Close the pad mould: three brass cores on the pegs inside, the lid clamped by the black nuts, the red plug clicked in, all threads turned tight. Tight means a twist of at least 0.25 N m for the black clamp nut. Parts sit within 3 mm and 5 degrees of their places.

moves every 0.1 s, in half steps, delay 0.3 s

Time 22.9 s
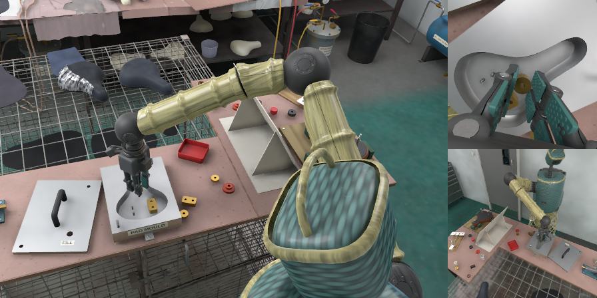C544 R450738456500600500547500588022e559629459

R499518498
R499518498
R500520500
hold
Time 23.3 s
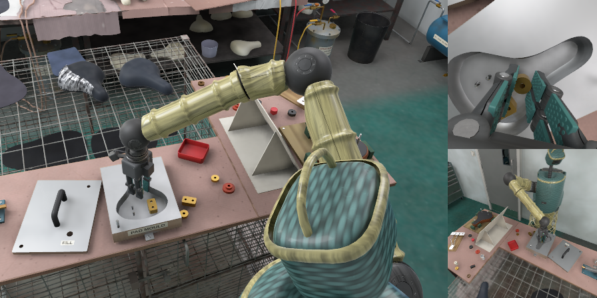C544 R451743456496600502546500589022e560629460

R500502500
hold
hold
R502502499497500497510
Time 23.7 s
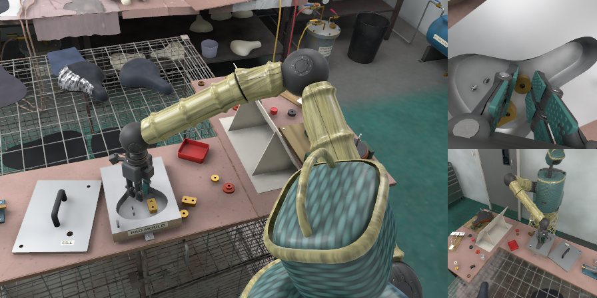C544 R451746456496600502547500589022e558630460

R502502499496500493508
R502502499496500493500
hold
hold
hold
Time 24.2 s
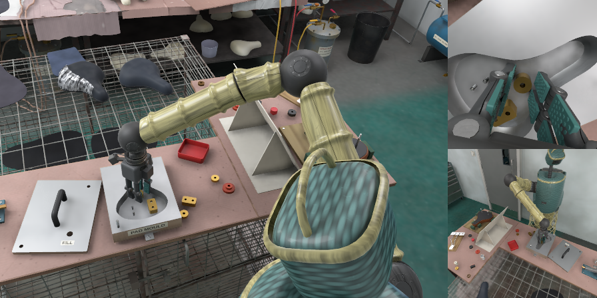C544 R451746456499600501547500589031e557631460

hold
R503478500e513496502
R510456499500498500500
R531440499500490500500
R554438498500484500500
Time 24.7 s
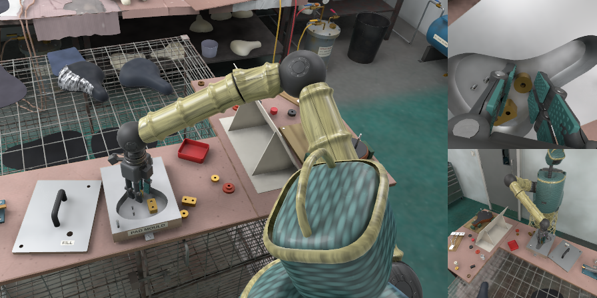C544 R451746456500600500546500589031e557632460

R575452498500480500500e586476510
R591474498500478500500
R596494501499478498500
R595502500499478498500e590498515
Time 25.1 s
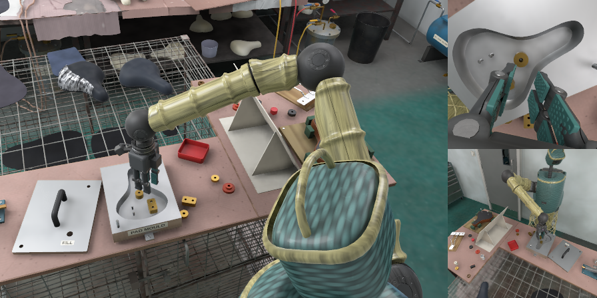C544 R462732455500600501537500593031e572625461

R585514497499480498500e580508516
R572522498499482498500e563510512
R550530499499486498500e539514511
R531532499500490497500e520514511
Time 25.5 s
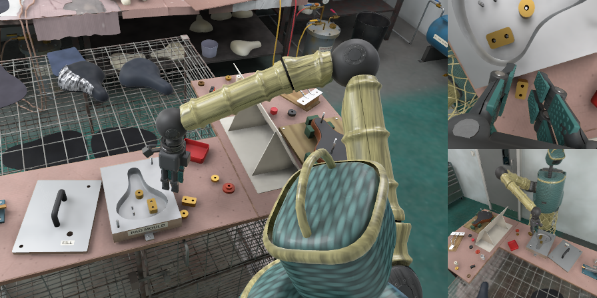C544 R482733455499600500521500598031e591624463

R516528500502494499500
R506520500500498500500
hold
hold
